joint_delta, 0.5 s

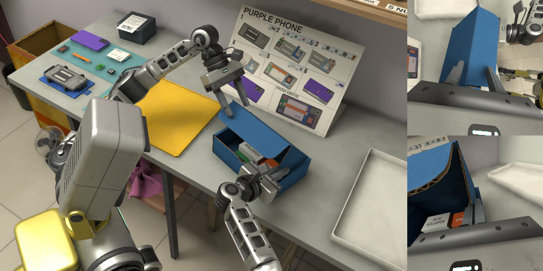R joints 98 37 -91 119 -159 74 87, 557 -71 97, 96 15 -23, 15 -99 -1, 2. L joints 102 32 -56 70 -69 96 -33, 512 109 206, 13 -66 -74, -99 -15 -4, 51. Torso joints 176. Base. Camera 25 -558 973, 34 59 -73, 87 -49 1

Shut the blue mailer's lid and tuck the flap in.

R506496502495519503490498 L464480483436475482426501 B500500500
